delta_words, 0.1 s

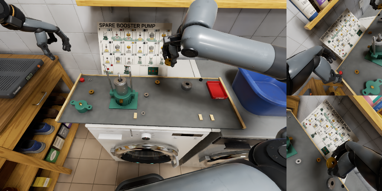R 116 322 454, 7 100 1, -28 1 96, 36, tips 17 19 123, 26 71 125, 6 70 125, -13 42 56. L -330 270 434, 1 100 -1, -39 -1 -92, 52, tips 17 -12 124, 27 -81 125, 6 -81 125, -13 -40 66. Base. Head -12 52. Camera 546, 0 78 62, 100 0 0

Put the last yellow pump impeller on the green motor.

R left 49 up 16 near 10 ccw 4 close 15t501515497i499491498m500492498r500500501 L right 0 tipaway 0 open 1t500500500i500500500m500500500r500500500 B500500500
